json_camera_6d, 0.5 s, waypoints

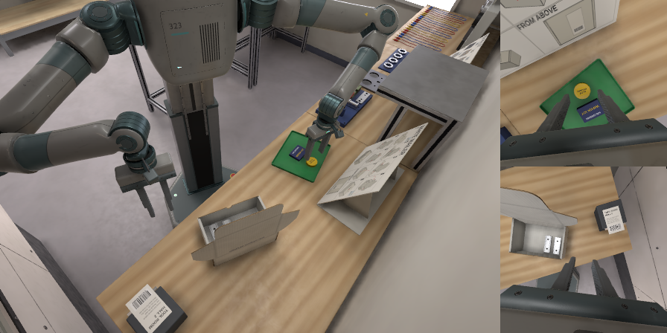R -246 116 760, 3 73 69, -91 30 -28, 40. L 272 -56 1168, -5 61 79, -85 39 -36, 69. Base. Camera 954, 4 -61 -79
{"right": {"position": [-0.246, 0.116, 0.760], "rotation": [0.411, 0.616, -0.672, -0.911, 0.301, -0.281], "gripper": 0.040}, "left": {"position": [0.272, -0.056, 1.168], "rotation": [0.529, 0.686, -0.500, -0.847, 0.393, -0.357], "gripper": 0.069}, "base": [0.000, 0.000, 0.000]}

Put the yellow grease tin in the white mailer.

{"right": {"position": [-0.246, 0.117, 0.759], "rotation": [0.411, 0.617, -0.672, -0.911, 0.301, -0.281], "gripper": 0.040}, "left": {"position": [0.272, -0.023, 1.213], "rotation": [0.538, 0.682, -0.495, -0.841, 0.403, -0.360], "gripper": 0.069}, "base": [0.000, 0.000, 0.000]}
